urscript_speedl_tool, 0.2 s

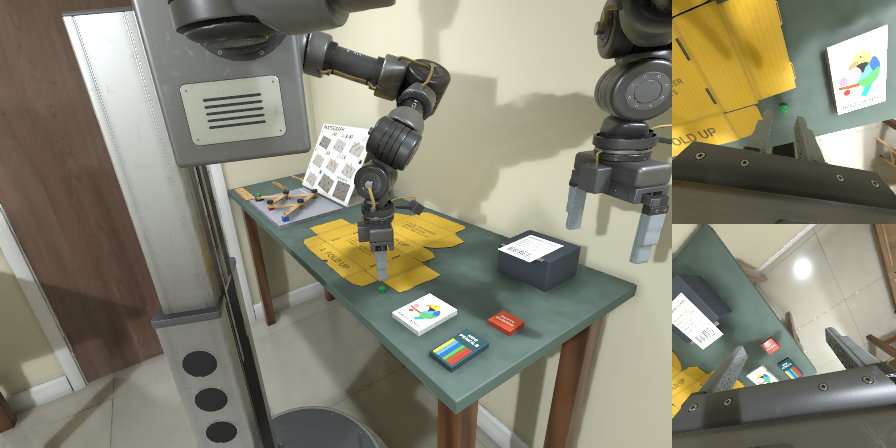R 380 261 487, 0 100 0, 13 0 -99, 110. L 62 402 686, 0 100 0, -1 0 -100, 31. Base. Camera 1261, -4 38 92, 100 10 0

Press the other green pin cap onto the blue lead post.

speedl(in_tool([0.000, 0.000, 0.000, 0.00, 0.00, 0.00]), a=5) # right
rq_move(0) # right
speedl(in_tool([-0.005, 0.000, 0.108, 0.00, 0.00, 0.00]), a=5) # left
rq_move(182) # left
set_base([0.000, 0.000, 0.00])
